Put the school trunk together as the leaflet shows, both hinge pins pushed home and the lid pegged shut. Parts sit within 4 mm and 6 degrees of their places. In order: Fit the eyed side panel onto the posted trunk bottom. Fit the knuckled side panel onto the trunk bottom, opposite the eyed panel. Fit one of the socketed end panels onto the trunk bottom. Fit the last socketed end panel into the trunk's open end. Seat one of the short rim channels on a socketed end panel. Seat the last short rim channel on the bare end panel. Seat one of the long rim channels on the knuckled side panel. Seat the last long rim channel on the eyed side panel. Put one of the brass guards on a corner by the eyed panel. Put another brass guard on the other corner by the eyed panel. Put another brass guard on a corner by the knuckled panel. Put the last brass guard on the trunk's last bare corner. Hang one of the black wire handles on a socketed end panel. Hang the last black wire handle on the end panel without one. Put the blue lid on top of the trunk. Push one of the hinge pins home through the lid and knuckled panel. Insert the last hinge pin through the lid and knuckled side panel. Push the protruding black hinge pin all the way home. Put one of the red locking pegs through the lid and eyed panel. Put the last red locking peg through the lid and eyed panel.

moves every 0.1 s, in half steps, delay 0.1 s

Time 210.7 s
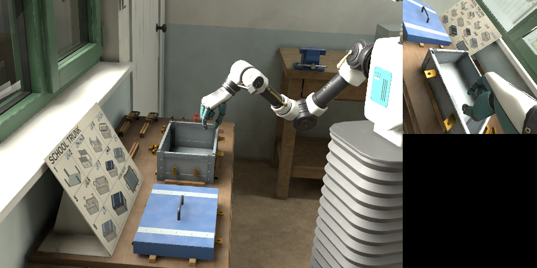C522 R514652635490599505413494451013t515527624i515567625m507543574r490540566l479539560e603649664

R495494530504460498500
R497494531504460498500
R499494532503460499500
R500494533503458499500
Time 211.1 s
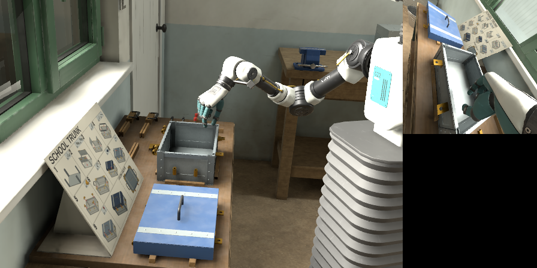C522 R513652641490599506430497429013t515527624i515567625m507543574r490540566l479539560e602639677

R501494536500458500500
R503496537500458500500
R505496538500460500500
R506496539502460501500
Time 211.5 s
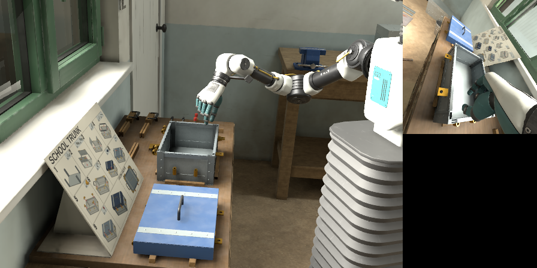C522 R513652648489599504452498412013t515527624i515567625m507543574r490540566l479539560e601630686

R508496540501460503500
R510498541501458503500
R512498541500458504500
R513500539500458504500
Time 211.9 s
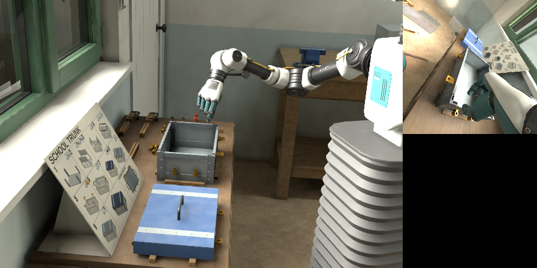C522 R514652656487599501477498403013t515527624i515567625m507543574r490540566l479539560e599624689

R515504540499460506500
R515506540499460506500
R515510540500460507500
R516514538500458507500
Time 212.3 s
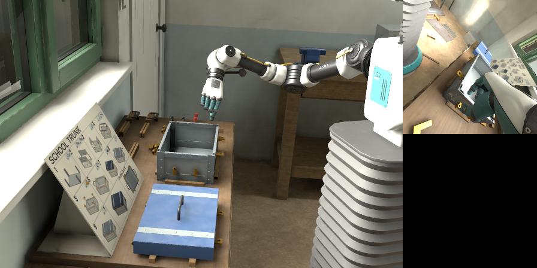C522 R516653664483599496504496400013t515527624i515567625m507543574r490540566l479539560e598621690

R517520537499460509500
R518524535497460508500
R518526535498460511500
R518528535498460511500
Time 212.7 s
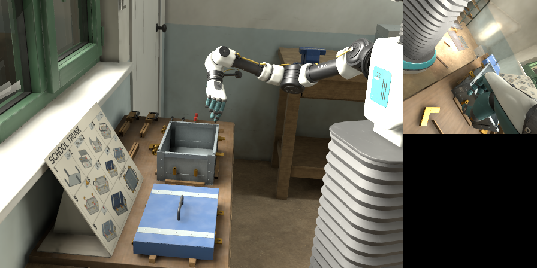C522 R519658671480597490530496405013t515527624i515567625m507543574r490540566l479539560e596620689

R518530532498460511500
R519530530498462511500
R518528528498466511500
R516522524499472509500
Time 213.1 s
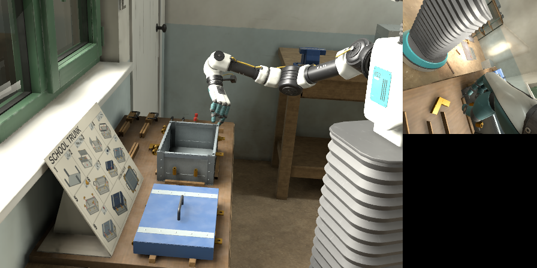C522 R522664677476595482554498416013t515527624i515567625m507543574r490540566l479539560e593621686

R513516517499478506500
R510510511500484504500
R508504505501492503500
R504500500501496503500
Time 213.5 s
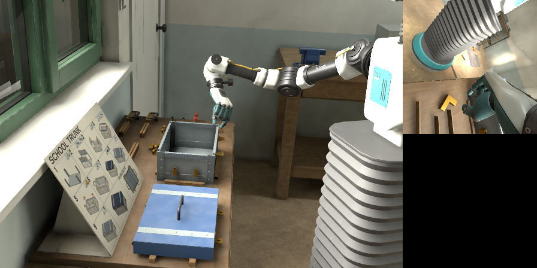C522 R523668680475594477565499424013t515527624i515567625m507543574r490540566l479539560e592622685

hold
R503496499
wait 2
R503514499
R501532498
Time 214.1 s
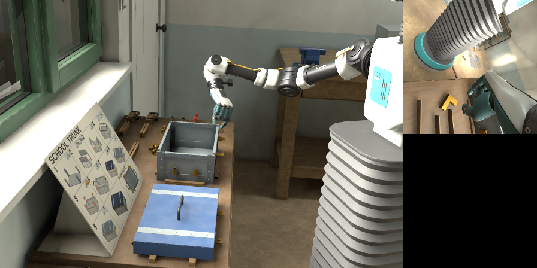C522 R523668681475594477566500425013t515527624i515567625m507543574r490540566l479539560e592622685

R502542497
R500540496
R502532497
R504524498
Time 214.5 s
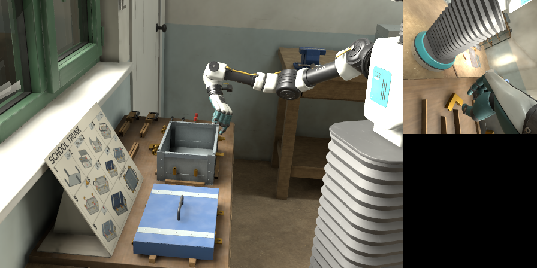C522 R523675681475594477566500425013t515527624i515567625m507543574r490540566l479539560e590624682

hold
hold
R504496498
hold
hold
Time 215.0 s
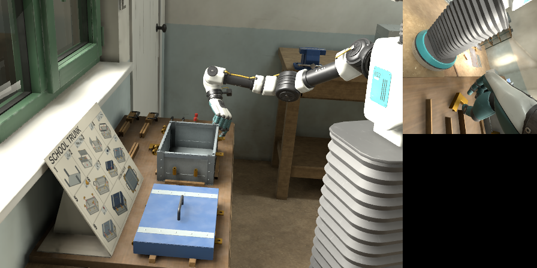C522 R523679681474594477566500425013t515527624i515567625m507543574r490540566l479539560e590625680

R504512498500502500500t500505500i500495500
R504524498
R504522498t500505500i500495500
Rt500504500i500495500
Rt500504500i500495500
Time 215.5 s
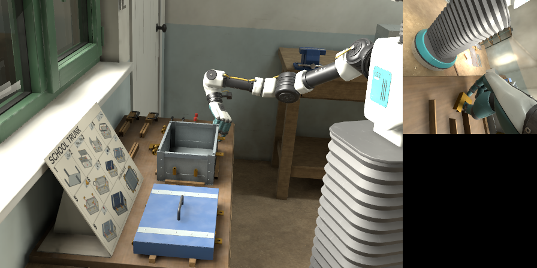C522 R523683680475594477565499424007t515531624i516562626m507543574r490540566l479539560e589626678

Rt500504500i501494500
Rt500500499i500497499
Rt500505498i501493497r500500499l500500499
Rt501511496i502488495m500500497r500500497l500500497
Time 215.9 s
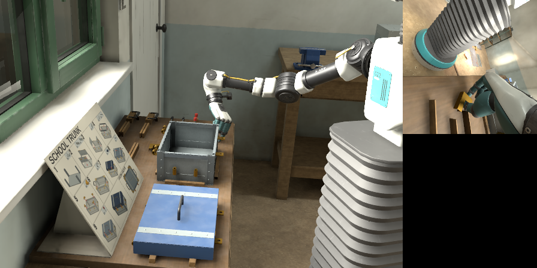C522 R523683680474594477565499424003t515533625i515560626m507543574r490540566l479539560e589626678

Rt502515495i503486495
Rt501510497i501491497m500500497r500500497l501500497
Rt501506499i501495499m500500497r500500497l501501497
Rm500500497
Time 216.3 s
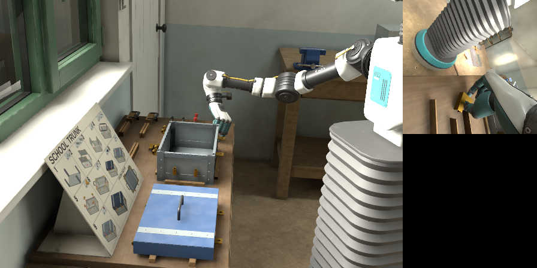C522 R523683680474594477565500424002t515534624i516558625m507543571r490540562l479539557e589626678

Rm500500497r500500497l500500498
Rm500500497r500501498l500500498
hold
hold
R504480498m500501499r500501499l500501499
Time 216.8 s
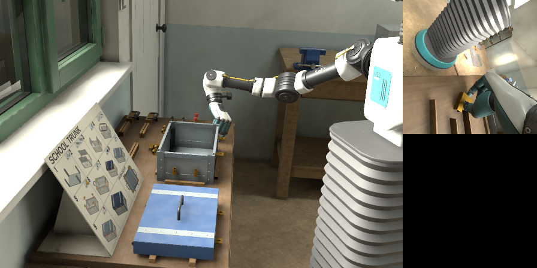C522 R523683680474594477565500424003t515533624i516558626m507544567r490541559l479540553e589626678

R503464495500502500500
R498446485501506498500
R492436471502510497500
R483420459504516498500
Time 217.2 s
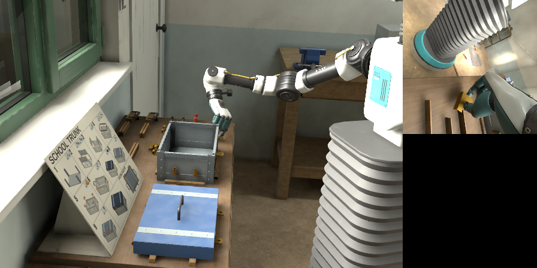C522 R523678680475594478564499423003t515533624i516559626m507545566r490542558l478541553e591625681

R480406450504518498500
R483402437504522498500
R483406428504522498500t501508498i500493498m500500499r499501499
R484422412502524497500t502509497i501491497m500500498l500500499
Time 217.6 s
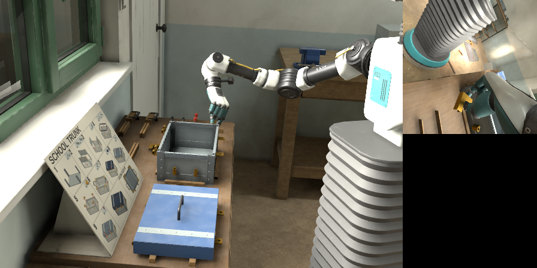C522 R518660669474595485553501415003t515534624i516559626m507545566r490542558l478541553e592623684

R484442398501524498500t501510497i501490497r500501498l500501499
R485466387501524498500t501506498i501494498
R489480382500524500500r500501500
R491490382499524502500m500500501r500500501l501499501
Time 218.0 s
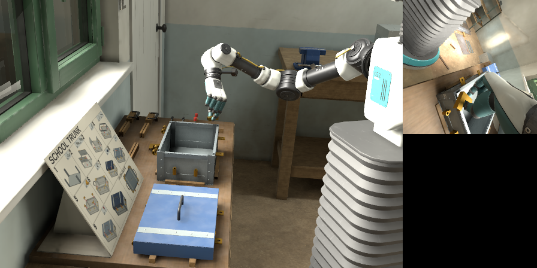C522 R515651653474596490541502409003t516534624i516559626m507545564r490543557l478542552e590626680

R492496380499524502500
R494498381499526502500
R497500380498526503500
R501502378497526505500
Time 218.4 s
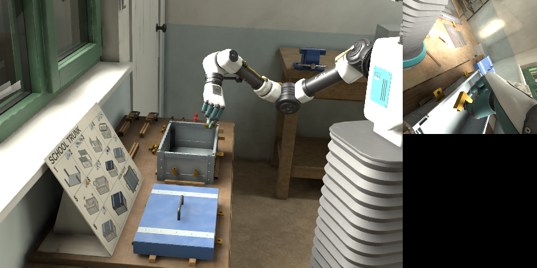C522 R513650631472596494526502403003t516534624i516559626m507545565r490543558l479541552e588635666

R500504380497526505500
R501504381497526505500
R503504386497526505500
R505504397497524505500t500507498i501492497
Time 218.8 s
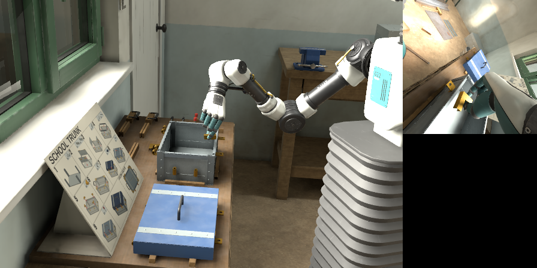C522 R512651608469595497508500400003t516534624i516559626m507545565r490543558l479541552e588646644

R505506413497522505500t500506499i501494498
R505506435498516503500
R505504454499512502500
R503500476
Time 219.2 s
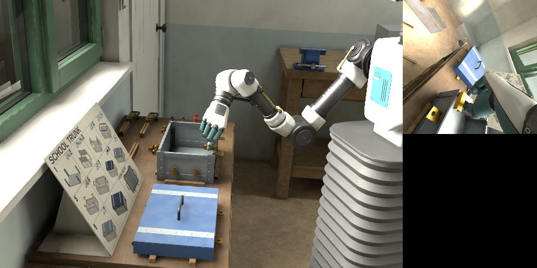C522 R513653591466594500494498400003t515533624i516559625m507545565r490543558l479541552e592650622

R501498487
R500498496
R502498497499500502500
hold
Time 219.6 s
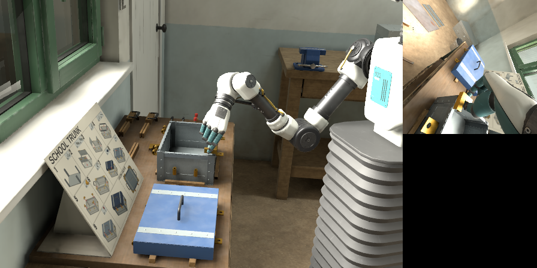C522 R513653587466594501491498400003t515533624i516559625m507545565r490543558l479541552e593650617

hold
hold
hold
R503500499501500498500
R501500498502500497500
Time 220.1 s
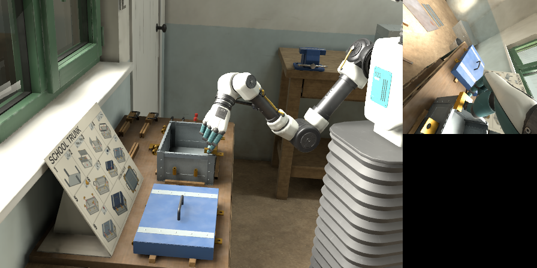C522 R513654587466594500491497400003t515533624i516559625m507545565r490543558l479541552e594651618

R500502500
R498500499500498496500
R500502500500498496500
R500502500
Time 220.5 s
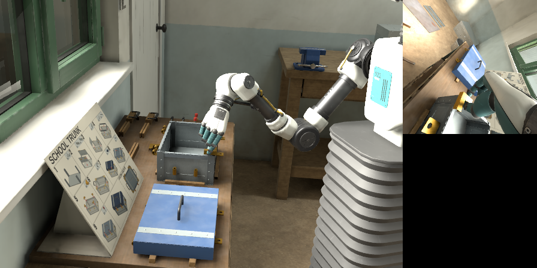C522 R512655587468595501492498400003t515533624i516559625m507545565r490543558l479541552e593650618

R503506499
R503508499
R504508498
R503508499
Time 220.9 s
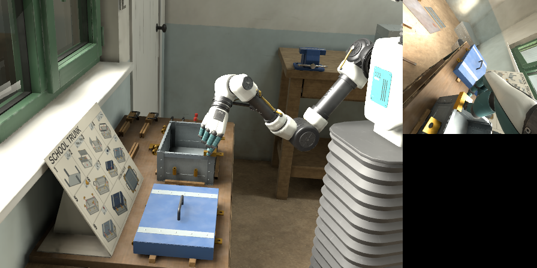C522 R512656588469595501492498400003t515534624i516559625m507545565r490543558l479541552e593650618

R501508498
R501508498
R504506498
R504504498
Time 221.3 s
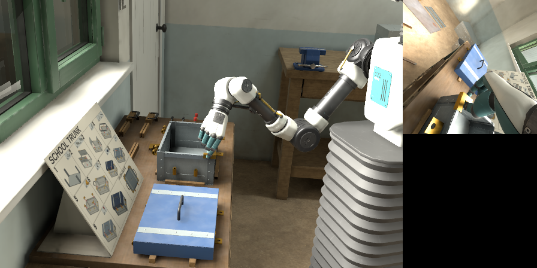C522 R512658588469595501492498400003t515533624i516559625m507545565r490543558l479541552e593651618

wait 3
Rt502507498i500495499
hold
Ri501494498
Rt502509497i501492497
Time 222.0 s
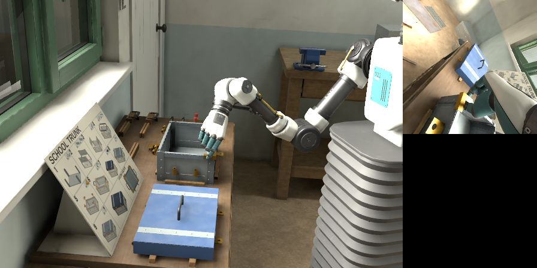C522 R512659588469595501492498400003t515534624i516558625m507545565r490542558l479541552e594651618

Rt502510497i501491497m500500499r500500499l500501499
Rt502506498i501495499
Rt500502500i500499500l500500499
R504494498t500499500i500501500m500500501r500500501l500499501
Rt500497500i500503500m500500501r500500501
R503494499t500495500i499505500
R503494499t500494500i499507500m500500502r500498503l500500502
R503490499t501495500m499501504r500498504l500500503
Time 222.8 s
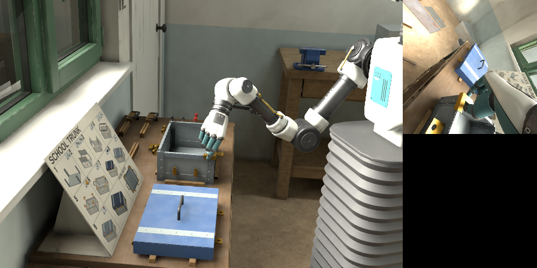C522 R512659587469595501492498400008t514530624i516561626m507545565r490542558l478541553e594651618

R503480499t501498500m499499507r500498504l500499503
R501466498m499500504r500498503
R501462498t500501500m500500502r500500502l500500502
R501466498m500500502r500500502
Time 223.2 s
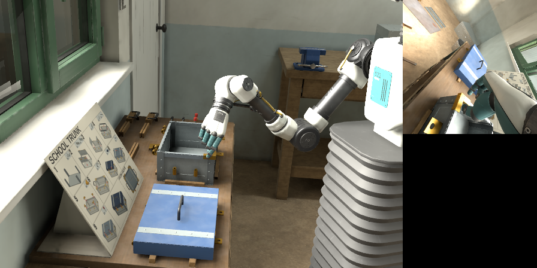C522 R513656588469595501492498400015t515526624i515567626m506544571r490540562l478540556e593650618

R503480499m500500502r500500502
R503488499m500500502r500500503l501499503
Rm500500502
hold
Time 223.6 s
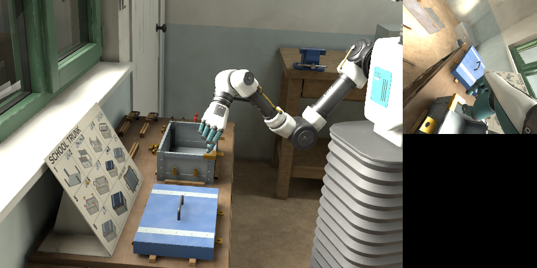C522 R512652588469595501492498400014t515527624i515567626m506544572r490539565l478540558e591649618

hold
R495496516499512497500t500496500i500503500
R486496534498522496500
R479496553497534493500
R475494560495538492500
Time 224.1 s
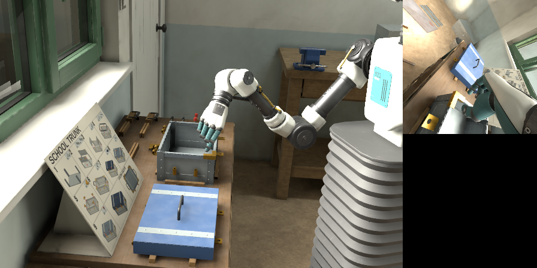C522 R511652590471596502485498401017t515524624i515569626m506544574r490540566l479539560e591649620

R474494564495540492500
R473494566495542492500
R473496566494542494500
R472496567494544494500
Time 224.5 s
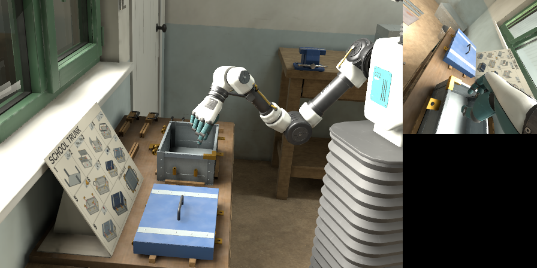C522 R505651605478597506457496410019t515523624i515570626m506544574r490540566l479539560e589648633

R474496569496542495500
R474494569496542495500
R475494567496542495500
R474494569496544495500
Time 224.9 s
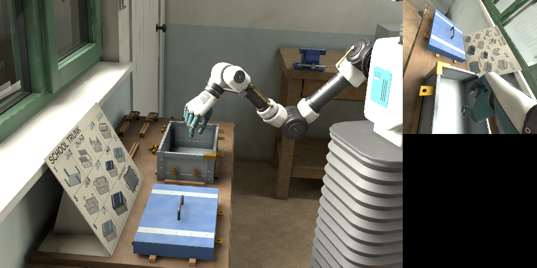C522 R500651618484598508433495426019t515523624i515570626m506544574r490540566l479539560e588646641

R473494570495544497500
R474496571497542498500
R476496572497542498500
R476496570497542498500
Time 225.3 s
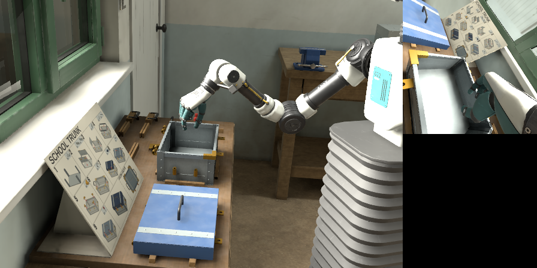C522 R495651630489599509417495445019t515523624i515570626m506544574r490540566l479539560e587644647

R476496570497544498500
R477498571497544498500
R476500572497542498500
R476500572497542498500
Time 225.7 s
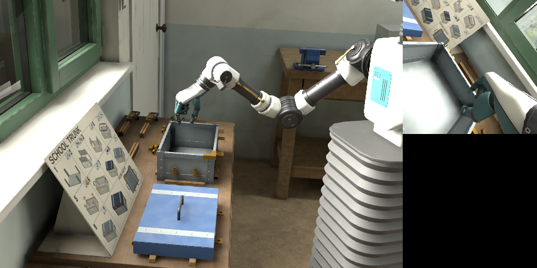C522 R491651644494599508404496471019t515523624i515570626m506544574r490540566l479539560e586642652

R478504573496544500500
R480506570496544500500
R481510573497542501500
R480514570498542499500
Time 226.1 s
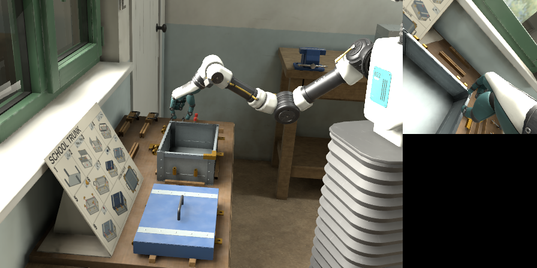C522 R486653658497600506400497500019t515523624i515570626m506544574r490540566l479539560e584638655

R482522571498542499500
R483524569496544500500
R483526569497544501500
R484528570497544501500
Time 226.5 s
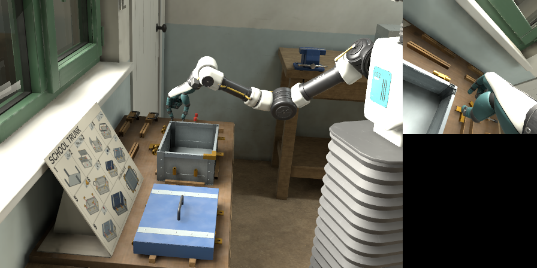C522 R482657672500600504404498527019t515523624i515570626m506544574r490540566l479539560e581635656

R485530569497542501500
R488530565497542501500
R491526560497538501500
R493522550499534502500
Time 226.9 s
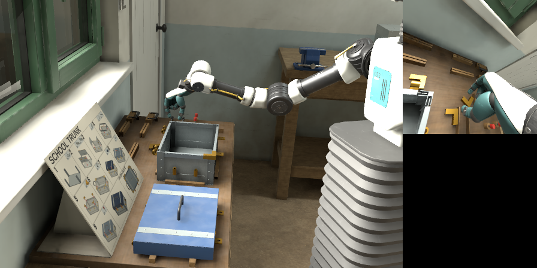C522 R479663685501600501415500553019t515523624i515570626m506544574r490540566l479539560e577630655

R497516538499524502500
R500510523499518502500
R502502513
R503500507502504501500
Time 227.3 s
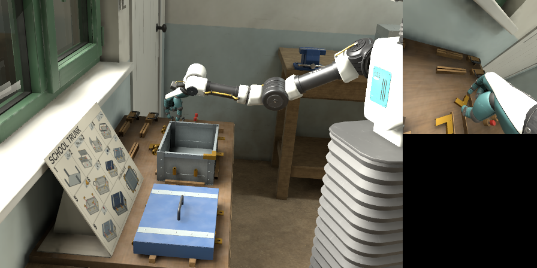C522 R477667694500600499426501568019t515523624i515570626m506544574r490540566l479539560e573625654

hold
hold
hold
R504512498500502500500
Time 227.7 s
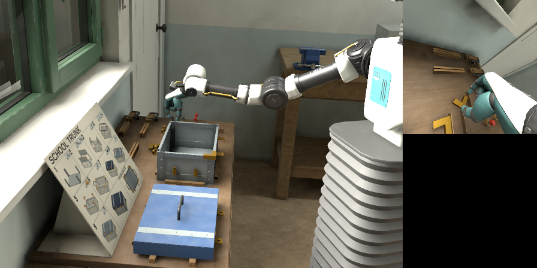C522 R477668695500600500428500569019t515523624i515570626m506544574r490540566l479539560e573625654

R503530499
R503542499500502500500
R503538499500502500500
R503530499
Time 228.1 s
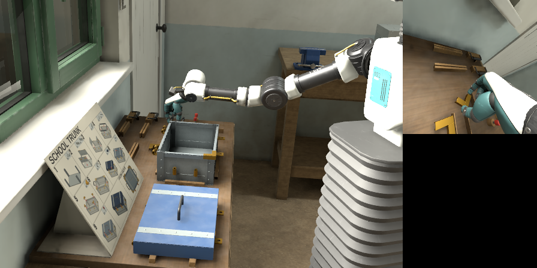C522 R477675695500600500428500570019t515523624i515570626m506544574r490540566l479539560e572624652

R504522498
R504510498
hold
hold
